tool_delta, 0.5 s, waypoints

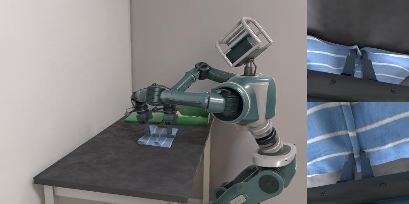R 80 507 1579, 0 100 -1, 22 1 97, 13. L -34 505 1608, 23 97 -5, 22 0 98, 12. Base. Camera 1300, 0 20 98, 100 1 0

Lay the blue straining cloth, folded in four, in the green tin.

R499499489501500500492 L498499489501499500494 B500500500
